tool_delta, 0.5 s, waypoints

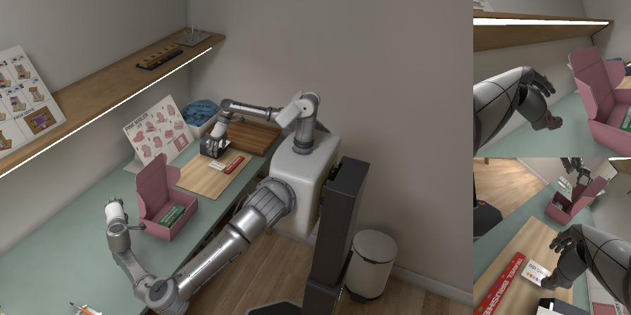R -60 1235 1811, -1 100 0, -53 -1 -85, 69, tips 12 8 134, 25 93 135, 6 93 136, -11 94 132. L -425 1157 1251, -4 74 67, 44 61 -65, 56, tips 13 -15 134, 24 -87 136, 7 -87 135, -12 -88 131. Base. Camera 2171, 1 58 82, 100 -2 0

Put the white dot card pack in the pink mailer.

R493504594500501503505t500497500i500503500m500503500r500503500 L500500500500500500501t500501500i500500500m500500500r500500500 B500500500
